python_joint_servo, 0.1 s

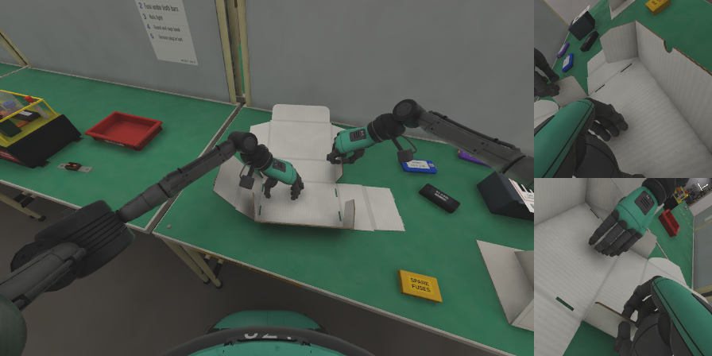R joints 65 51 -69 77 105 -60 -75, 553 -228 66, 17 -2 -98, 9 100 -1, 0, tips 17 40 105, 19 55 106, 7 45 63, -10 42 57, -22 41 52. L joints 51 18 -59 79 74 -67 -49, 468 -46 17, 0 -1 -100, 4 100 -1, 61, tips 17 -5 125, 22 -81 126, 4 -80 125, -12 -80 121, -28 -82 109. Torso joints 280. Base. Head 0 46. Camera 115 0 529, 63 0 -77, 0 -100 0
right.servo_j([1.140, 0.897, -1.206, 1.345, 1.830, -1.051, -1.314])
right.gripper.move(0.000)
right.move_thumb(0.017, 0.040, 0.105)
right.move_index(0.019, 0.055, 0.106)
right.move_middle(0.007, 0.045, 0.063)
right.move_ring(-0.010, 0.042, 0.057)
right.move_little(-0.022, 0.041, 0.052)
left.servo_j([0.890, 0.319, -1.030, 1.380, 1.295, -1.167, -0.860])
left.gripper.move(0.061)
left.move_thumb(0.017, -0.005, 0.125)
left.move_index(0.022, -0.081, 0.126)
left.move_middle(0.004, -0.080, 0.125)
left.move_ring(-0.012, -0.080, 0.121)
left.move_little(-0.028, -0.082, 0.109)
torso.move(0.280)
base.move(0.000, 0.000, 0.000)
head.move(0.001, 0.799)

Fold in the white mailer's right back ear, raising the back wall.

right.servo_j([1.054, 1.047, -1.197, 1.596, 1.761, -0.863, -1.289])
right.move_thumb(0.020, 0.059, 0.093)
right.move_index(0.023, 0.035, 0.091)
right.move_little(-0.022, 0.042, 0.051)
left.servo_j([0.876, 0.312, -1.043, 1.348, 1.284, -1.153, -0.882])
left.gripper.move(0.060)
left.move_thumb(0.015, -0.009, 0.125)
left.move_index(0.022, -0.085, 0.126)
left.move_middle(0.004, -0.081, 0.125)
left.move_little(-0.028, -0.081, 0.109)
torso.move(0.279)
base.move(0.000, 0.000, -0.001)
head.move(0.003, 0.799)
